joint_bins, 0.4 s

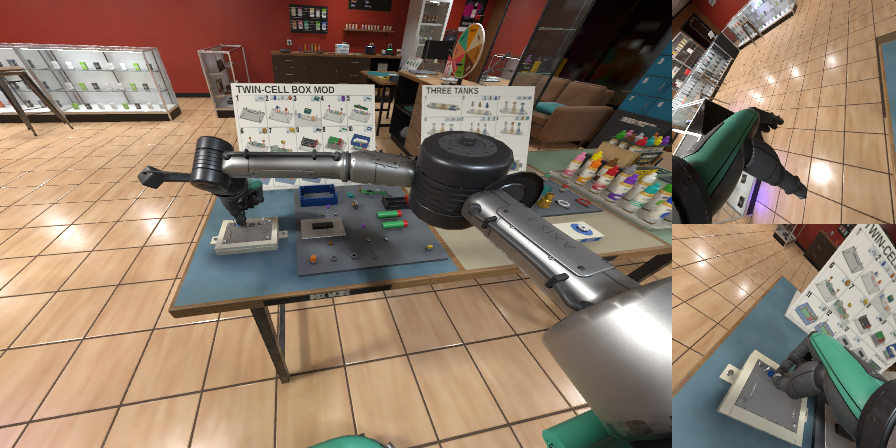R joints 100 7 -95 77 54 -77 81, 597 74 43, 4 0 -100, 99 -9 4, 0, tips 15 35 125, 17 52 126, 7 44 68, -10 41 61, -21 40 54. L joints 110 68 -61 106 69 -112 58, 477 360 297, 0 0 -100, -85 -53 0, 96, tips 15 12 123, 21 -106 124, 4 -106 125, -13 -107 122, -28 -104 102. Torso joints 231. Base. Head -15 33. Camera 147 -23 390, 72 -21 -66, -25 -97 4

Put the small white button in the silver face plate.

127 129 127 129 127 128 129 0 128 128 128 128 128 128 128 128 128 128 128 128 128 128 128 128 128 128 128 128 128 128 255 128 128 128 128 128 128 128 128 128 128 128 128 128 128 128 128 128 128 128 128 128
